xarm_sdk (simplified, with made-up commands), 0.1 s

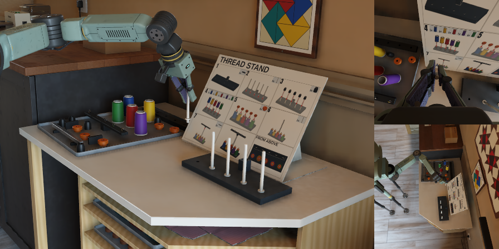R 813 -126 164, 51 4 -86, 6 -100 -1, 6. Base. Camera -231 -1182 538, 67 68 -30, 72 -69 2
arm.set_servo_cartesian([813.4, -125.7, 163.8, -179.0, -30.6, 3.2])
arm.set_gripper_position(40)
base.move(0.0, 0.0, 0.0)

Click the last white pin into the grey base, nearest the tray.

arm.set_servo_cartesian([783.7, -171.1, 162.6, -178.8, -30.3, -1.0])
arm.set_gripper_position(0)
